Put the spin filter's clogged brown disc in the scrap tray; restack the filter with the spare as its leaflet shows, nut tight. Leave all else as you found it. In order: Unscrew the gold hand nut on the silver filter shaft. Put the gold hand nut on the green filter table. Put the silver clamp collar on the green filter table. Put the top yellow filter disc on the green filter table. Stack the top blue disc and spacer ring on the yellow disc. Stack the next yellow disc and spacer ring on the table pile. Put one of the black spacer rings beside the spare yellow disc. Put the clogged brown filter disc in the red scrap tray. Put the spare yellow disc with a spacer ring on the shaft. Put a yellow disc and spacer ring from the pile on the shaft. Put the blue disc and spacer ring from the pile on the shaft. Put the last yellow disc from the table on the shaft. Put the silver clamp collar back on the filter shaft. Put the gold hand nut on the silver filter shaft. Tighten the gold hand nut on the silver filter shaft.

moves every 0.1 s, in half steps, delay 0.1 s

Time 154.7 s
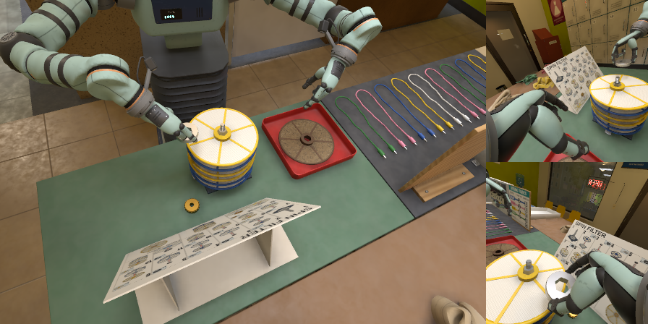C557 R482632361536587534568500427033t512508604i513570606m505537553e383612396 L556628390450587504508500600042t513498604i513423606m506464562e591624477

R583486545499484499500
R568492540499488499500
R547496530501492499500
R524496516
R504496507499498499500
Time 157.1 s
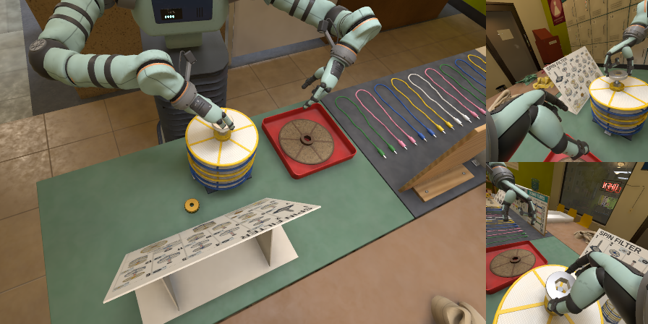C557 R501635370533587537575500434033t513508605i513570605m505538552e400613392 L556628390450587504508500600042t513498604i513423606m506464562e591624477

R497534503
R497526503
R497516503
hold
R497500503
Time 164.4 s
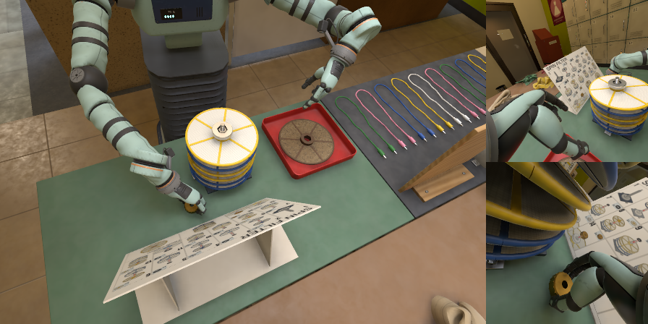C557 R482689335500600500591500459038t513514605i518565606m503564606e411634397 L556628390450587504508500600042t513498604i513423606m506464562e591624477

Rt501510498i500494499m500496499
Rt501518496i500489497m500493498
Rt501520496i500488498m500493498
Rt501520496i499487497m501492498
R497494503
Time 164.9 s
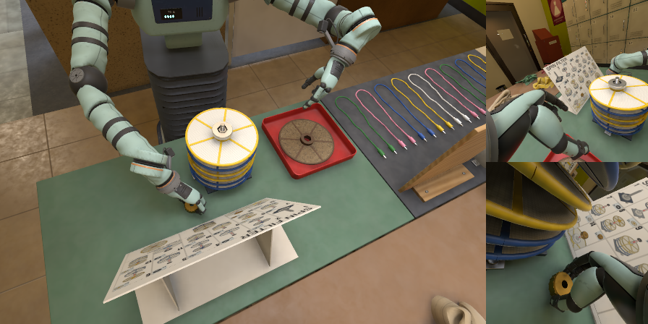C557 R481689335500600500591500459036t512515604i518564605m503563605e411634397 L556628390450587504508500600042t513498604i513423606m506464562e591624477

R497474503
R497448503
R497422503
R497402503
R499394501
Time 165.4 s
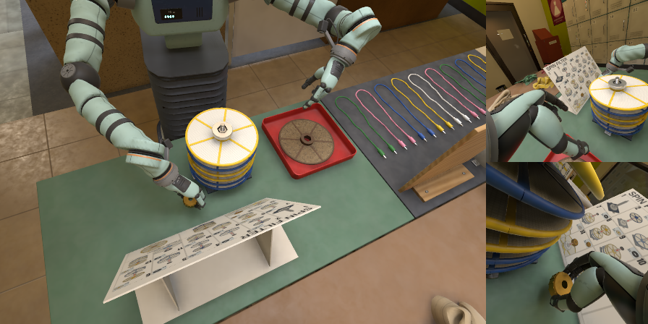C557 R481676335500600500591500459036t512515604i518563605m503563605e408630395 L556628390450586504508500600042t513498604i513423606m506464562e591624477

R500394503
R498394504
R497394503
R501402510501494499500e507446493
R508412520500486500500
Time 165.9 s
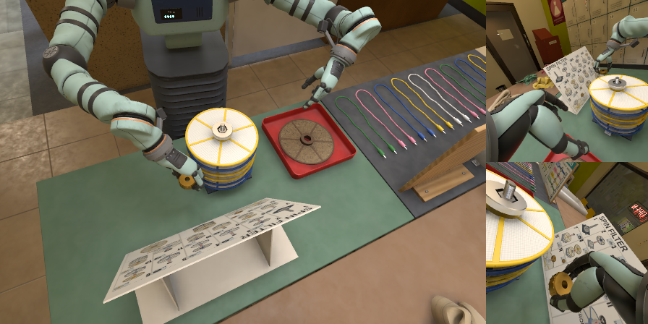C557 R482648336500600500591500459036t512515604i518563605m503563605e406616392 L556628390450586504508500600042t513498604i513423606m506464562e591624477

R515434533500476500500
R520456544500468500500
R523466547500466500500
R523468547501464499500
R523470547501464499500t503520496
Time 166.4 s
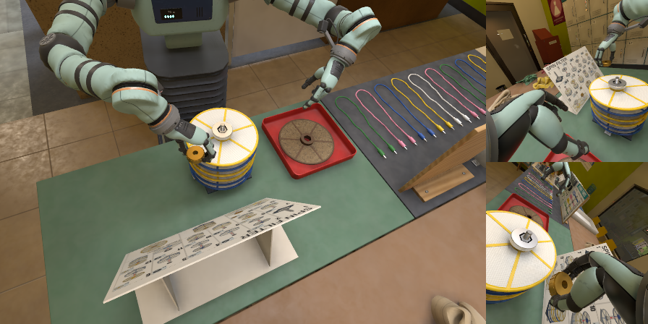C557 R487634346500600500599500485036t512515604i518563605m503563605e408608392 L556628390450587504508500600042t513498604i513423606m506464562e591624477

R521474549500466500500
R521480549500466500500
R520486547500464500500
R523492547501464499500
R521496546501466499500
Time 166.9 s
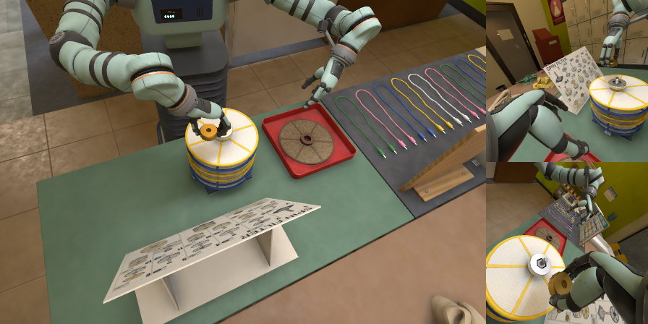C557 R494629358500600499598500519036t514515605i518563605m503562605e414607392 L556628390450587504508500600042t513498604i513423606m506464562e591624477

R520498547500466500500
R520500547500466500500
R517502539501472501500
R512506530501478501500
R505504517500488500500t500520495
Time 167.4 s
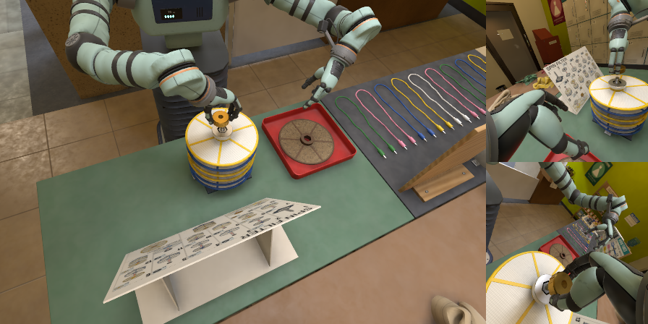C557 R500630370500600500588500547036t514515605i518563605m503562605e422608393 L556628390450587504508500600042t513498604i513423606m506464562e591624477

R498500507
R497498503
hold
hold
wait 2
R496506501
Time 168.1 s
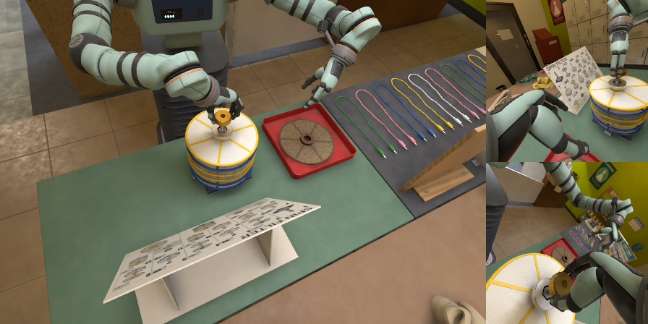C557 R501631371500600500586500550036t513515604i518563605m503563605e423608393 L556628390450586504508500600042t513498604i513423606m506464562e591624477

R496516501
R496518501
R497512503
R497506503
hold
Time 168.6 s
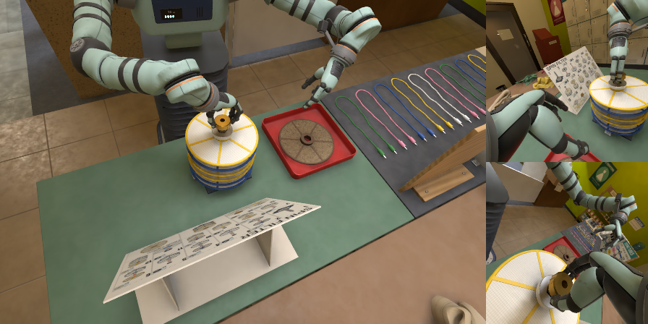C557 R501635371500600500587500550036t513515604i518563605m503563605e423611393 L556628390450587504508500600042t513498604i513423606m506464562e591624477

hold
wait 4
R497502503
R497508503
R497508503
hold
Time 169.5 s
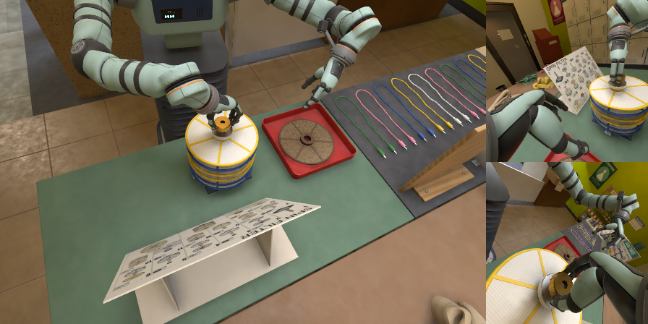C557 R501638371500600500586500550036t512515604i518563605m503563605e423612393 L556628390450587504508500600042t513498604i513423606m506464562e591624477

R497498503t503520496m500493498
R496496504
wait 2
R497498503t503515497i500491499m501495499
Rt501505500i500497500m500498500
Rt500499500i500501500m500501500
Rt500499500i500501500m500501500
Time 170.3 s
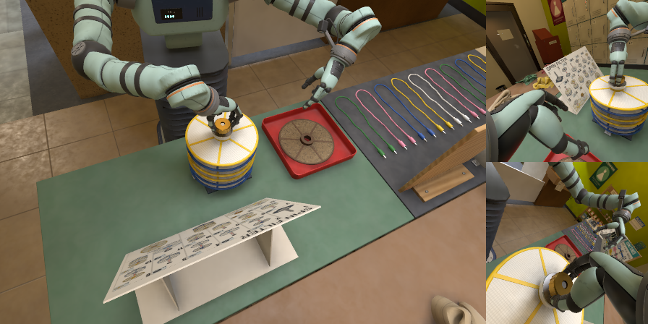C557 R501638371500600500586500550036t512514604i518564605m503563605e423613394 L556628390450587504508500600042t513498604i513423606m506464562e591624477

Rt500499500i500502500m500502500
Rt500498500i500502500m500503500
Rt500495500i500505500m500506500
Rt501494500i500506500m500507500
Rt501496500m501505500
hold
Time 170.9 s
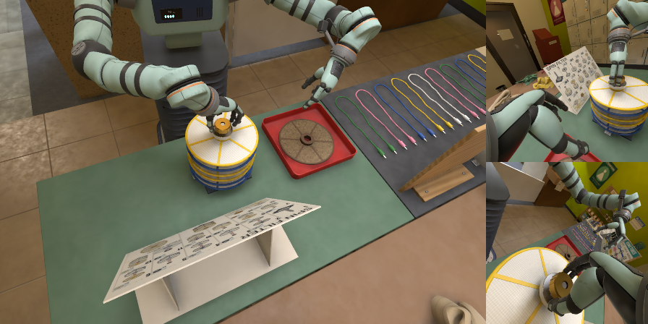C557 R501639371500600500586500550050t512508605i518570605m503571606e423613394 L556628390450587504508500600042t513498604i513423606m506464562e591624477

R498496507
R506496533
R518498557
R534498548t500502500
R550496521t499506500
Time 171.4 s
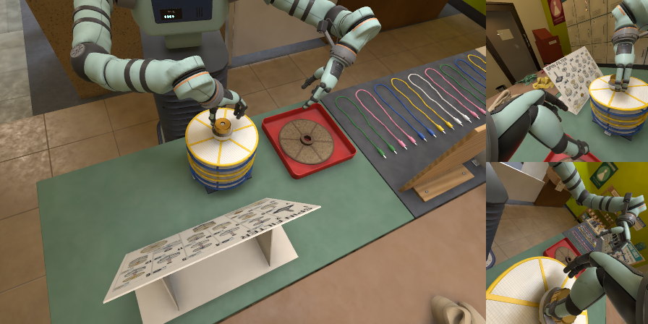C557 R504639378500600499587501550058t515501604i518572605m504572605e422614394 L555628390450587504508500600042t513498604i513423606m506464562e591624477

R557496485t496509500
R547498453t491509500
R502502443t489501500
R456504453t488496500
R435498484t494493500
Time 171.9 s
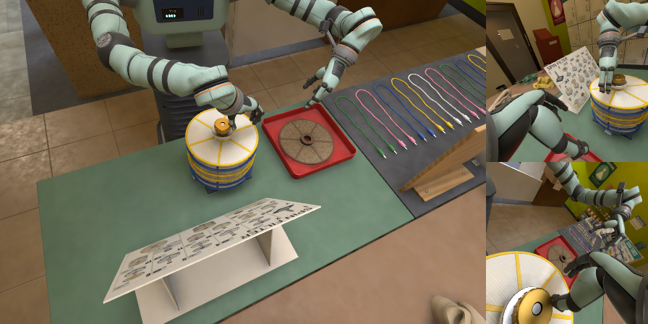C557 R513639371499600500587501550043t511517604i518572605m504572605e436610397 L557628390450586504508500600042t513498604i513423606m506464562e591624476

R440496521t498490500
R466496548t504491500
R494494561t509496501
R528496548t511503502
R553498524t507507501
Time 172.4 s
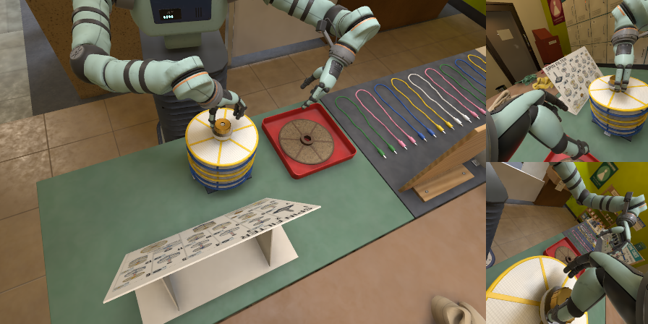C557 R504639378500600499587500550061t510499604i518572605m504572605e422615394 L555628390450587504508500600042t513498604i513423606m506464562e591624477

R559498483t501510500
R547500451t494511500
R500502442t490504500
R455502452t490497500
R435500484t493492500
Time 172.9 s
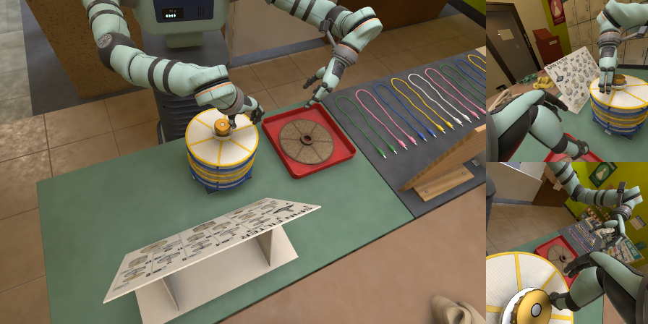C557 R514639373499600500587501550043t517516604i518572605m504572605e436610397 L557628391450586504508500600042t513498604i513423606m506464562e591624477

R437500521t498487501e433520478
R460498548t505488501
R491494561t510495501
R528496548t511502501
R553498521t507505501
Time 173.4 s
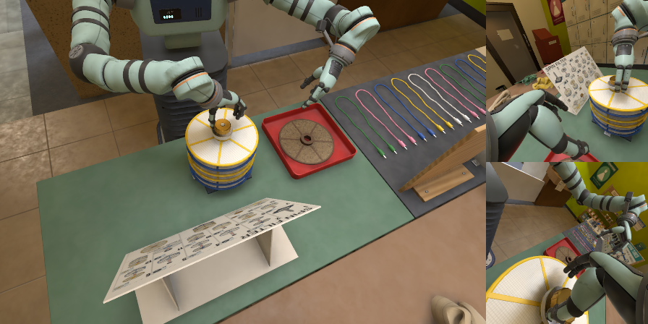C557 R504639378500600499587501550060t511499604i518572605m504572605e422614393 L555627390450587504508500600042t513498604i513423606m506464562e591624477

R559498483t501507500
R547500451t495508501
R500502442t490503501
R453504453t491496500
R434502482t491491500
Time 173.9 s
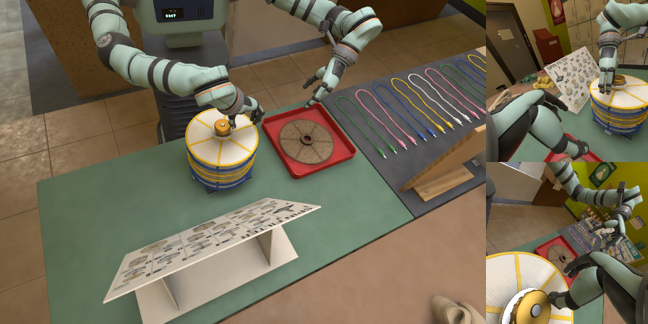C557 R513639372499600500587500550041t515519604i518572605m504572605e436610397 L557628391450586504508500600042t513498604i513423606m506464562e591624477

R437500518t497485500
R460498548t505486501
R491496561501500499500t510494501
R527496549t511501501
R552498523t508506501
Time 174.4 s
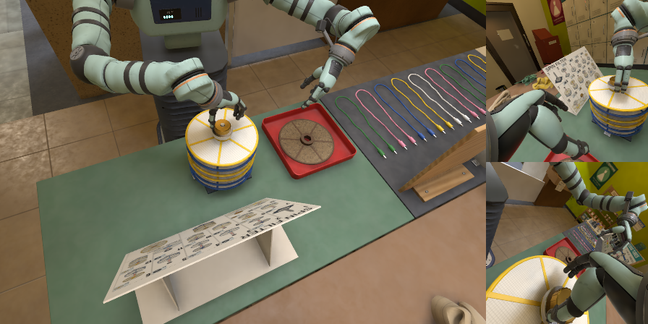C557 R503640377500600499586500550061t508498604i518572605m504572605e422615394 L554628390450587504508500600042t513498604i513423606m506464562e591624477

R559498481t502508500
R547498451t496509500
R500502442t488504500
R452504452t488497500
R426502476t491491500
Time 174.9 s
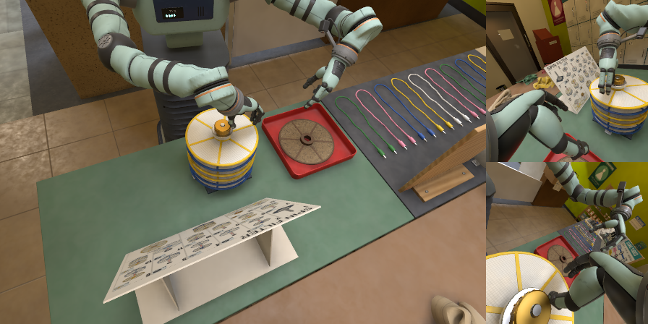C557 R514639373500600501587500550043t519516604i518572605m504572605e436610398 L557628391450586504508500600042t513498604i513423606m506464562e591624477

R421502503t497485501
R446498515t504486501
Rt505494501
Rt504500501
hold
